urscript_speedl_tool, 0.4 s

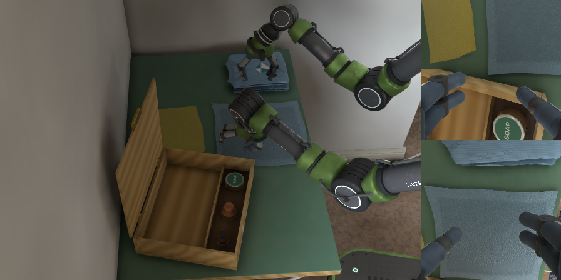R 138 1196 1340, 0 100 0, 99 0 16, 64, tips 0 -41 146, 12 40 147, -12 40 147. L 59 1221 1067, -38 86 33, 89 43 -12, 57, tips 0 37 145, 12 -36 147, -12 -37 147. Base. Camera 1349, -1 75 66, 100 1 0

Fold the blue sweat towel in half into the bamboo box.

speedl(in_tool([-0.001, 0.001, 0.017, 0.00, 0.00, 0.00]), a=5) # right
rq_move(125) # right
set_thumb([0.000, 0.000, 0.000]) # right
set_index([0.000, 0.000, 0.000]) # right
set_middle([0.000, 0.000, 0.000]) # right
speedl(in_tool([0.055, 0.006, 0.009, 0.13, 0.37, 1.13]), a=5) # left
rq_move(138) # left
set_thumb([0.000, 0.000, 0.000]) # left
set_index([0.000, 0.000, 0.000]) # left
set_middle([0.000, 0.000, 0.000]) # left
set_base([0.000, 0.000, 0.000])
